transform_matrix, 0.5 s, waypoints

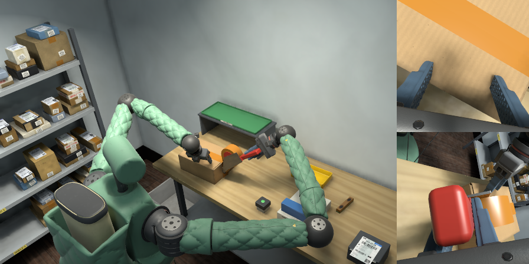R 651 -202 212, -55 67 -50, 0 60 80, 22. L 586 49 120, 48 16 -86, 31 -95 0, 72. Base. Camera -503 -1059 1305, 59 60 -54, 65 -75 -12
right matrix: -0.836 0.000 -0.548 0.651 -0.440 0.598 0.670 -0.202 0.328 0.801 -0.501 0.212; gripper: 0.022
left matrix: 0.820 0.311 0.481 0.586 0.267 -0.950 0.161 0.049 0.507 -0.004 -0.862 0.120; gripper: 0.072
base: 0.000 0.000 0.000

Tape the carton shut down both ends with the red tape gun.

right matrix: -0.836 0.004 -0.549 0.649 -0.404 0.672 0.620 -0.177 0.371 0.740 -0.560 0.222; gripper: 0.000
left matrix: 0.821 0.310 0.480 0.587 0.269 -0.951 0.155 0.047 0.504 0.002 -0.864 0.116; gripper: 0.073
